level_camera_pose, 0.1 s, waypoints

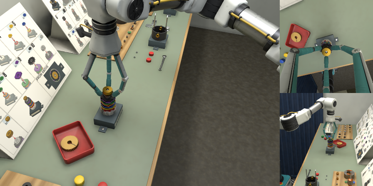R -69 518 560, 0 100 0, 87 0 49, 36, tips 0 -24 200, 21 12 199, -21 12 200. Base. Camera 643, 4 68 73, 100 -5 0
R483630390500600500587500549036t500500500i500500500m500500500 B500500500

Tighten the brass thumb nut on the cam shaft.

R483629390500600500588500547029t500505500i496498501m505498500 B500501500
